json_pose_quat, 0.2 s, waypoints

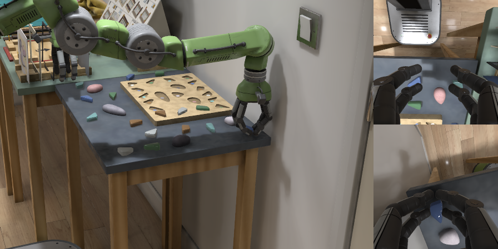R 628 -275 22, 0 0 -100, -98 22 0, 1, tips 18 -10 144, 18 7 144, -18 17 146, -18 -17 147. L 217 186 79, 1 0 -100, 0 100 0, 47, tips 18 32 147, 18 -31 147, -18 -31 147, -18 31 147. Base. Camera -178 -1640 757, 37 83 -42, 92 -40 2
{"right": {"position": [0.628, -0.275, 0.022], "rotation": [0.002, 0.625, -0.781, -0.001], "gripper": 0.001, "thumb": [0.018, -0.010, 0.144], "index": [0.018, 0.007, 0.144], "middle": [-0.018, 0.017, 0.146], "ring": [-0.018, -0.017, 0.147]}, "left": {"position": [0.217, 0.186, 0.079], "rotation": [0.007, 0.001, 1.000, 0.001], "gripper": 0.047, "thumb": [0.018, 0.032, 0.147], "index": [0.018, -0.031, 0.147], "middle": [-0.018, -0.031, 0.147], "ring": [-0.018, 0.031, 0.147]}, "base": [0.000, 0.000, 0.000]}

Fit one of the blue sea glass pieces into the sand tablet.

{"right": {"position": [0.625, -0.266, 0.037], "rotation": [0.002, 0.602, -0.798, -0.001], "middle": [-0.018, 0.008, 0.143], "ring": [-0.018, -0.007, 0.144]}, "left": {"index": [0.018, -0.032, 0.147], "middle": [-0.018, -0.032, 0.147], "ring": [-0.018, 0.032, 0.147]}}
